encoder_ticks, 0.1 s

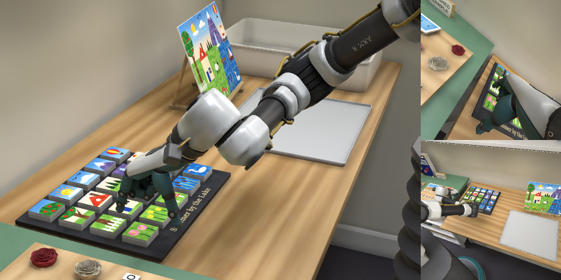R joints -16 49 115 9 -90 89, 339 -501 99, 0 -1 -100, 33 -94 1, 65, tips 15 -8 124, 15 101 125, 6 43 74, -10 40 66, -21 39 60. Torso joints 399. Base. Camera 1000 212 686, -68 -60 -42, -67 74 3
1867,2608,3357,2149,1024,3065,65,15,-8,124,15,101,125,6,43,74,-10,40,66,-21,39,60,399,0,0,2048

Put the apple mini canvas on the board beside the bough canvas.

1823,2533,3479,2073,932,3062,65,15,-8,124,15,101,125,6,44,74,-10,40,65,-21,40,60,399,0,0,2048
